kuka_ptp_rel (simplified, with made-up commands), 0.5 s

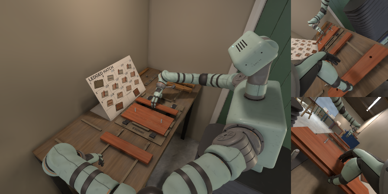R joints 60 46 -39 86 129 -78 -33, 538 -87 54, -5 29 -95, 1 96 29, 52, tips 13 7 104, 18 71 105, 3 72 105. L joints 59 80 -38 65 152 -114 -51, 521 467 108, 0 12 -99, -4 99 12, 70, tips 13 2 104, 17 -81 106, 3 -81 105. Torso joints 164. Base. Camera 191 628 713, 41 -68 -60, -85 -52 1

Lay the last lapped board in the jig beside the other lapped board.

R: PTP_REL {A1 -0.52, A2 -0.60, A3 -0.05, A4 -1.20, A5 0.27, A6 -0.24, A7 -0.95}
R: GRIP(37.7)
L: GRIP(70.4)
